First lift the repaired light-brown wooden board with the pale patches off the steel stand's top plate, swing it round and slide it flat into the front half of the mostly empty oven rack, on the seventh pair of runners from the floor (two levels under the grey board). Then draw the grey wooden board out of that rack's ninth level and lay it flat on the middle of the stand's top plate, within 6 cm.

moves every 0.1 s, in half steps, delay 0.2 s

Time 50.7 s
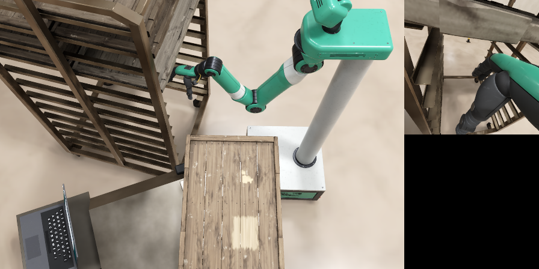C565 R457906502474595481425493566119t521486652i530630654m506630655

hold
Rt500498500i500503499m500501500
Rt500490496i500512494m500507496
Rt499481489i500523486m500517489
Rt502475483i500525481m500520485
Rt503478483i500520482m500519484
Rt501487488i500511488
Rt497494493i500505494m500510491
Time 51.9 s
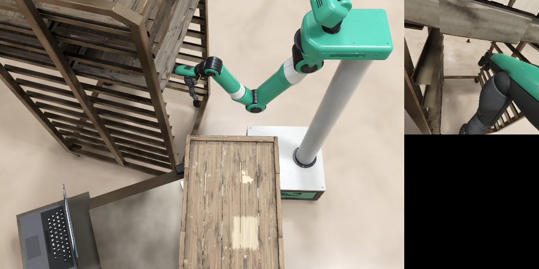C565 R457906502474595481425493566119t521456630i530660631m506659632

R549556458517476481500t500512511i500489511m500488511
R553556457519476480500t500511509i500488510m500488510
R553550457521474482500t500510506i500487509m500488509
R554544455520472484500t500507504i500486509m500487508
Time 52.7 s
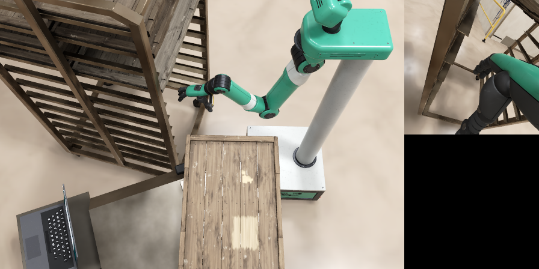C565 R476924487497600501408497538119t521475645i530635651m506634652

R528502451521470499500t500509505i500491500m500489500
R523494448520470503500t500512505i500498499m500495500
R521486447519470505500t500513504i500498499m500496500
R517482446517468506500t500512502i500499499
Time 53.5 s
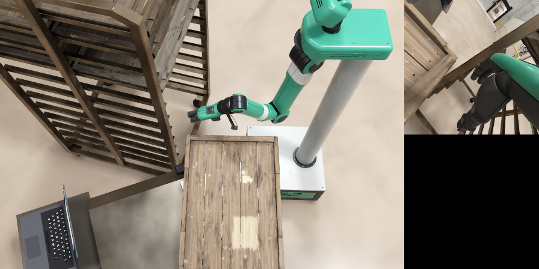C565 R489921464485594531401488488099t521496653i530615654m506616655

R529484439519468507500t500507501i500495501m500497500
R531484437517470506500t500501500i500501500m500500499
R533484438517470506500i500502500m500501500
R537486437518468504500
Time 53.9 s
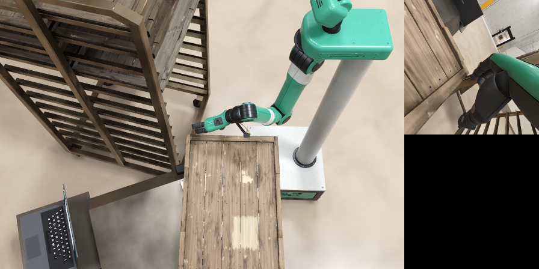C565 R494917451471587539408486463091t521502654i530612655m506614655

R539490437518468504500
R544490436516468504500
R546490437516468504500
R548492437516468504500
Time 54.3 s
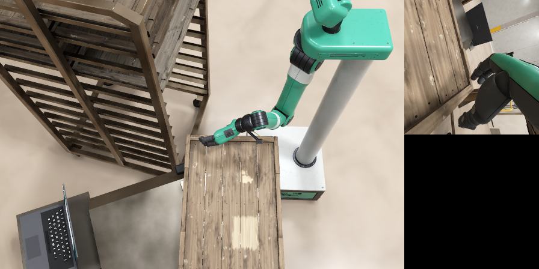C565 R502914437457579542421489440094t521501653i530615655m506616655

R552492436514466503500
R554492437513466505500
R555490439513466505500
R557490440513466505500
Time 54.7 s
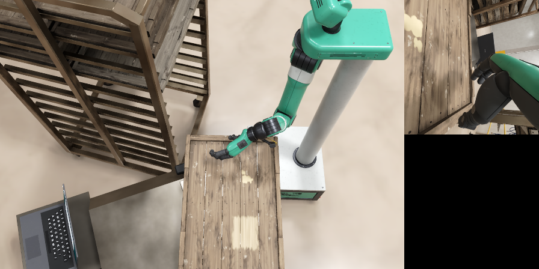C565 R513911423443572539439494421094t521501653i530615655m506616655

R561488440513466505500
R563488443511466507500
R564490445511466507500
R568490448513466507500
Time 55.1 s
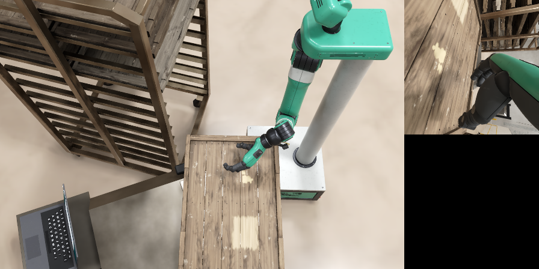C565 R526909409430565530462501408094t521501653i530615655m506616655

R569490451512466509500
R570492457510466509500
R571494461510468509500
R572494466512468511500
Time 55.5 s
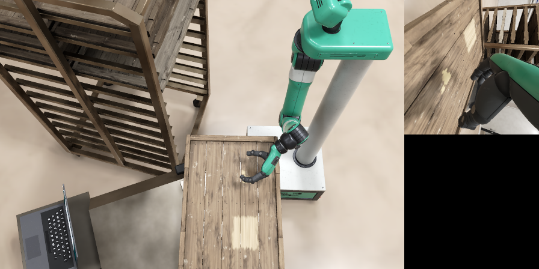C565 R541906397419557516487508401094t521501653i530615655m506616655

R573498470512466511500
R571504478514468511500
R569508486516470512500
R568512491518470512500
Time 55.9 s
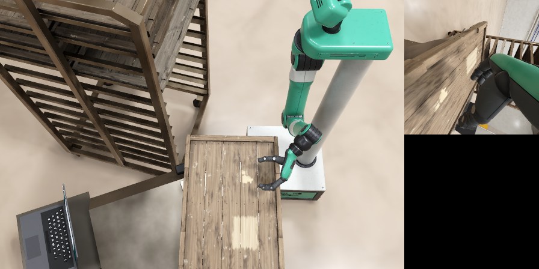C565 R555905390413550501508516402094t521501653i530615655m506616655

R562518498518470512500
R556526505520472513500
R551530512521476515500
R545534519523476516500
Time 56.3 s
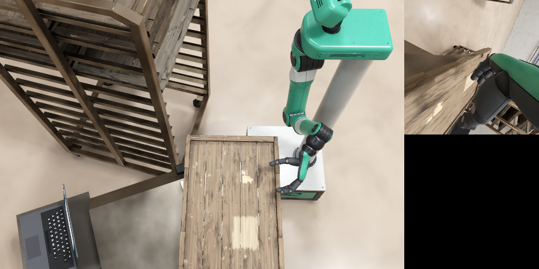C565 R571908388410540485529532410094t521501653i530615655m506616655

R538536523523478516500
R533538526523478518500
R528538527524480520500
R524538530524480520500
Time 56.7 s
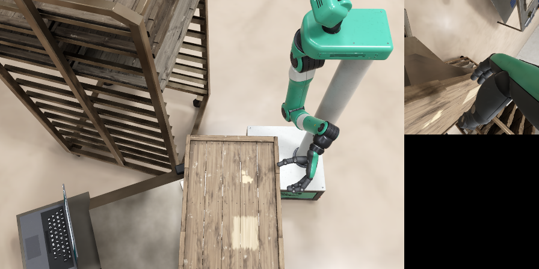C565 R581915392409531474539551423094t521501653i530615655m506616655

R519538531524480520500
R515538534524482520500
R509536533522482522500
R504532534521482523500
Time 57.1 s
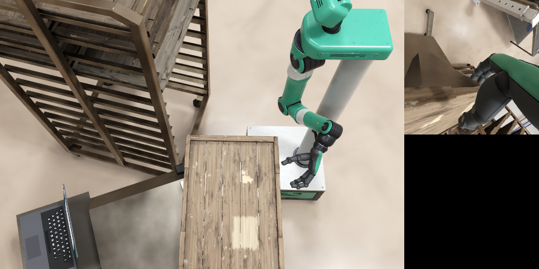C565 R586923398409521464540570440094t521501653i530615655m506616655

R500528533521484525500
R497526532521484525500
R491522531521484525500
R489520530518484527500
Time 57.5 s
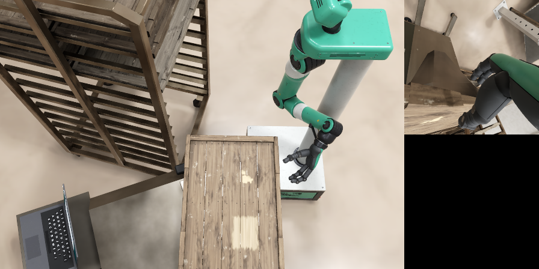C565 R587929405411510455532585458094t521501653i530615655m506616655

R485516529518484527500
R483512529518486527500
R481506528518486529500
R479504526517486531500
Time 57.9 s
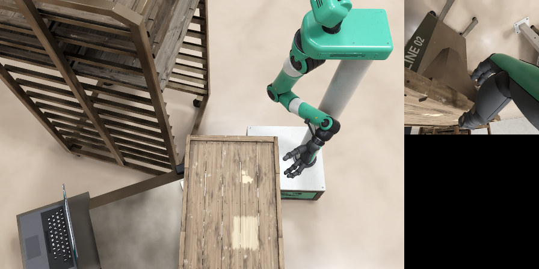C565 R584933412417500444517595474094t521501653i530615655m506616655

R478500524515486530500
R480496522516486528500
R472492506511490521500
R460492476504496509500
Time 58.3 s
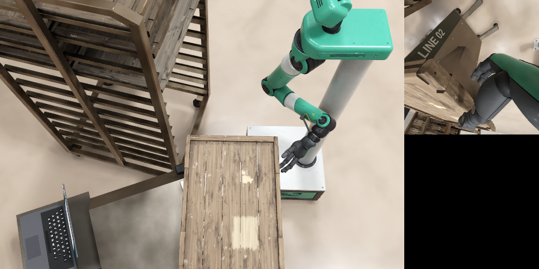C565 R580933417425489435496599487094t521501653i530615655m506616655

R452492458
R451490454
R451490454
R453490456
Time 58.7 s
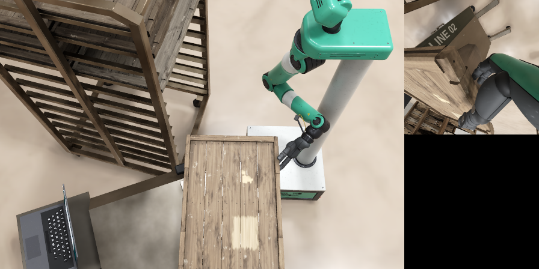C565 R571931411428486432490599491094t521501653i530615655m506616655

R465492467
R485496486
R497498497
hold
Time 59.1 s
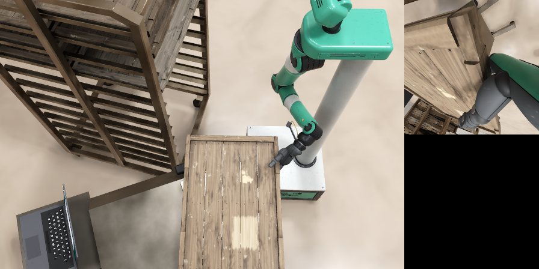C565 R562929403428486432490599490094t521500653i530615655m506616655

Rt500499500i500501500
Ri500496500m500495500
Ri500496500
Rm500495500
Ri500497500m500495500
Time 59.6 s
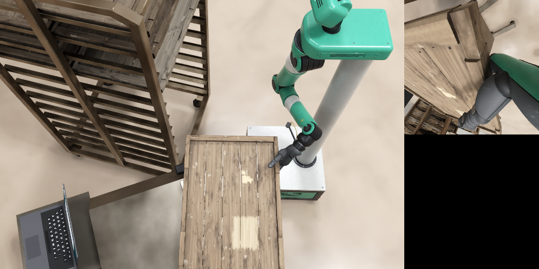C565 R562929403428486432490599490092t521500653i530613655m506612655

Rt500499500i500496500m500495500
Rm500495500
Ri500496500m500495500
Ri500496500m500495500
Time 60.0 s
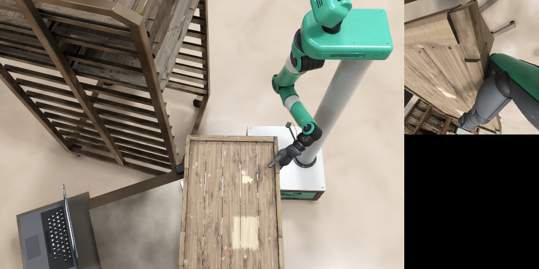C565 R562929403428486432490599490088t521499653i530609655m506606655

Ri500496500m500495500
Rt500499500i500496500m500495500
Ri500496500m500495500
Ri500496500m500495500
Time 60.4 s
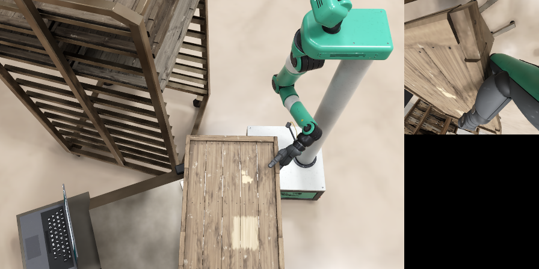C565 R562929403428486432490599490083t521498653i530604655m506600655

Ri500495500m500495500
Ri500495500m500495500
Ri500495500m500495500
Ri500495500m500495500
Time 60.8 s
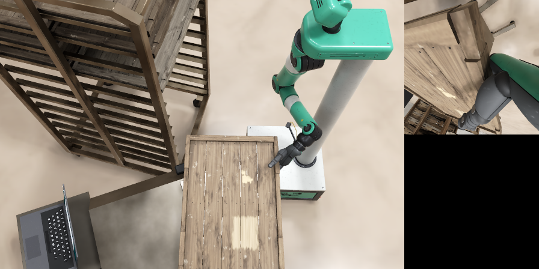C565 R562929403428486432490599490078t521498653i530599655m506594655

Ri500495500m500494500
Rt500499500i500494500m500495500
Ri500494500m500494500
Ri500494500m500494500
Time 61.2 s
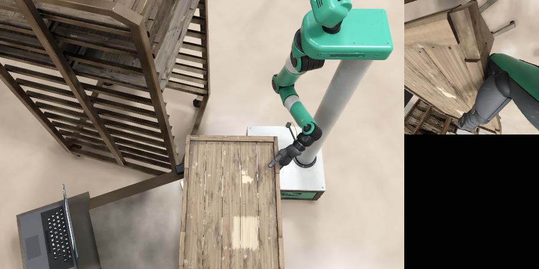C565 R562929403428486432490599490072t521497653i529592655m506587655

Ri500494500m500494500
Ri500494500m500498500
Ri500494500m500500499
Ri500494500
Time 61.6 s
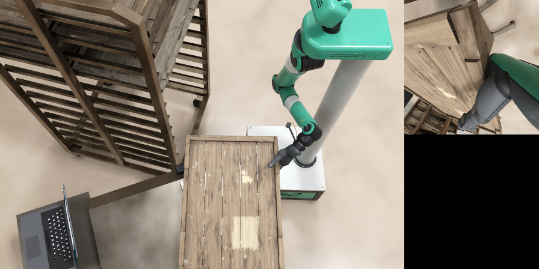C565 R562929403428486432490599491067t521496653i529586655m506583655

Ri500498499m500498499
Rt501516502i500490497m500493498
Rt501532501i500481494m500488497
Rt502540499i500475491m500486495
R500504498t501528498i500475490m500486494
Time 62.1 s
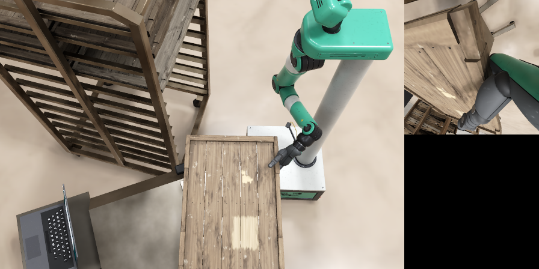C565 R562929403428487432490599491063t521499654i529582655m506583654

R500514498t502529492i499461488m501472493
R498520500t502522492i498460487m501471493
R498518500
R503508505t501511496i499466485m503479491
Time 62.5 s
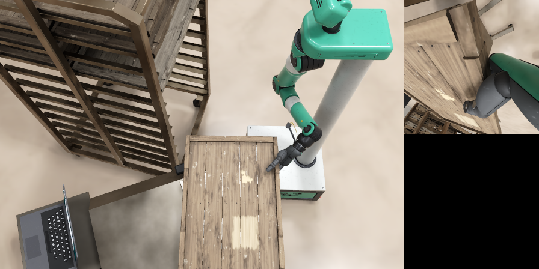C565 R563933403427490432492600494013t522539651i530572655m505572654

R510502517
R520500538
R528498554
R534498564
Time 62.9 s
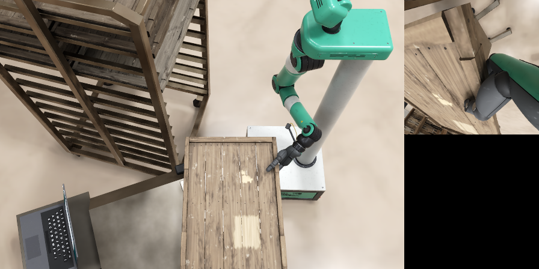C565 R564935406427492432494600495010t524534650i530565655m509564655

R539498571
R536498572
R533498569
R527500558
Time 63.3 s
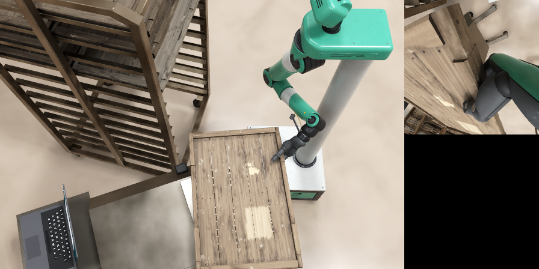C565 R572935420428492431494600494012t525531651i530563654m509563654

R520498544
R512488526t497521495m498486493
R504474511t497520496i499474487
R500470500t498509499i499487495m498492497
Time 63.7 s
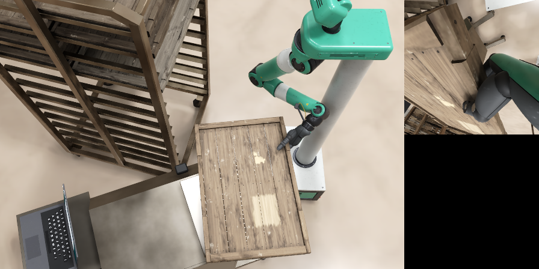C565 R578935431429491430494600494012t525530651i530563654m509563654

R499480498t501500500i500499500m498498499
Rt501499500i500500499m499499499
Rt501499500i501500499m500499499
Rt500498499i500498498m499499498
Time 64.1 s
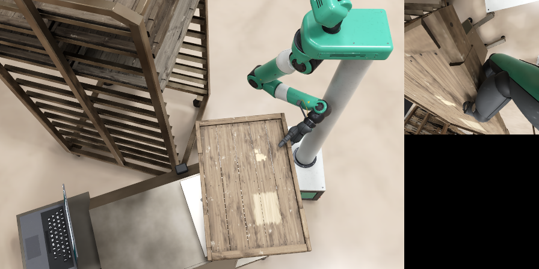C565 R578931433428490431493600493017t524529651i529567656m510567656

Rt500497500i500499499m499498498
Rt499491501i499509498m499510498
Rt498486502i499521497m497517497
Rt498483502i499526496m497523497
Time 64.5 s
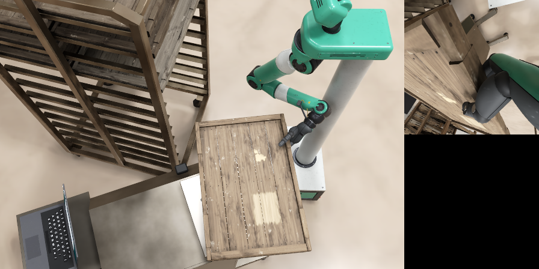C565 R578931433428487432491599491025t524527651i530573656m511573656

Rt498489501i500525495m494522496
Rt499496500i501510500m497513500
Rt499502500i501499502m498502501
Rt499504500m500496502
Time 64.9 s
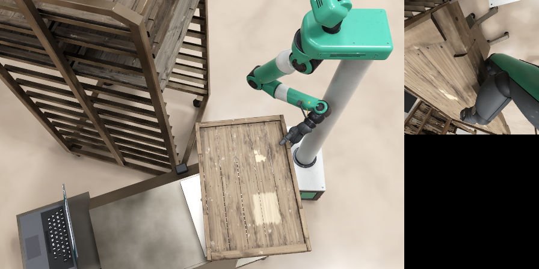C565 R578930432428486432490599490070t522510653i529602651m506599652

Rt499504500
Rt500504500i500498501
Rt500504500
Rt500501500i500502500m500503500
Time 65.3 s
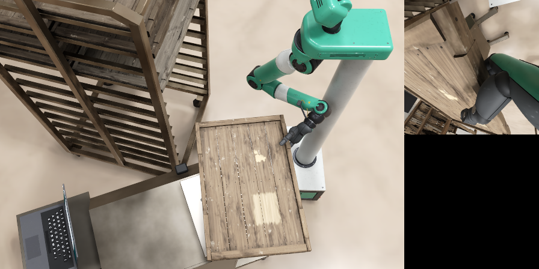C565 R578930432428486432490599490063t521514653i530598654m506597654

R514500477495494497500t500494500i500508500m500509500
R535500440485486492500t500488500i500514500m500514500
R549504421482480490500t500484500i500517500m500517500
R552508418482476488500t500482500i500517500m500517500
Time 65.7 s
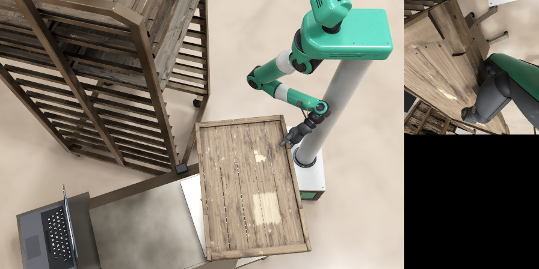C565 R580930428430485430492599487068t521513653i530602655m505603654

R554516418484474488500t500484500i500517499m500518500
R557524423486474489500t500482497i500517497m500518499
R558536429489472487500t500482493i500517493m500518495
R558546436491470488500t500481491i500517491m500516492
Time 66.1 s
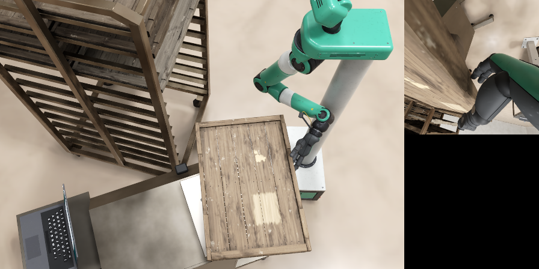C565 R593933410441481422504596473112t521492653i530625654m505625654

R555560443495470488500t499482490i500516490m500512491
R550570452497472487500t499483488i500514488m500518485
R541580465500476484500t499485487i500516485m500513488
R528592476503478480500t501490490i500513488m500512489
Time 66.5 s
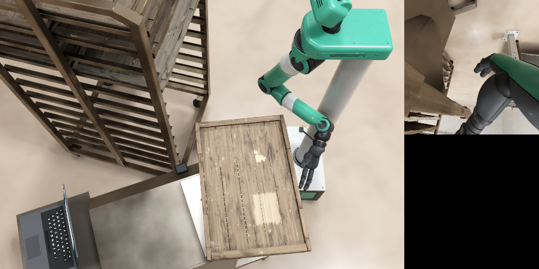C565 R606944396455480413518593469119t521470643i530645644m505644646

R507596487503484480500t501494494m500508494
R482596500503492478500t501497496
R458588511503498478500t500498498
R438576518501506478500
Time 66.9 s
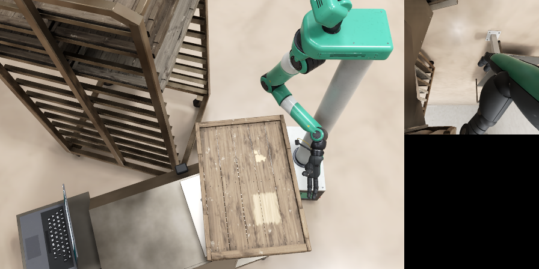C565 R611961391463485408533590472119t521457632i530659631m505658633

R426564526499512477500
R420554533497516477500
R419544538495518476500
R420534543493520476500
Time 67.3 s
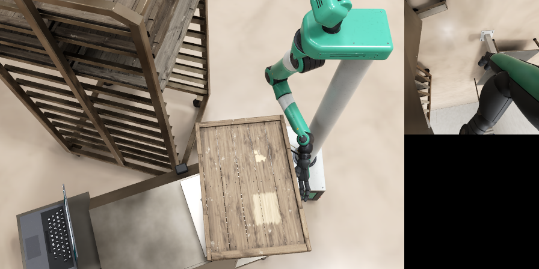C565 R598978394457491410547583470119t521455630i530660631m505661632

R426524542491520475500
R435514540487520476500
R442502536483518475500
R452494530483516477500
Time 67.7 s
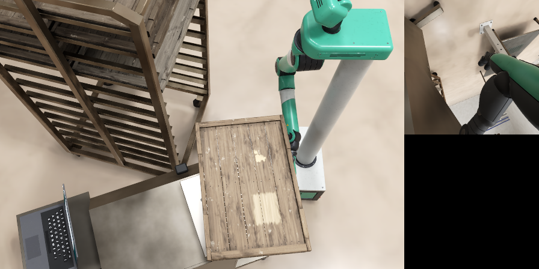C565 R578986404442496419557569456119t521455630i530660631m505661632

R456480520478514480500
R458468515474514481500
R458458511473512485500
R459450507470510489500
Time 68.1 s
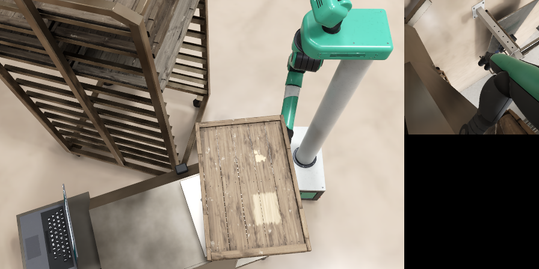C565 R568984410432496427562550440119t521455630i530660630m505661632

R458440502467506492500
R457430498466504496500
R458424494467504500500
R458418496466502504500
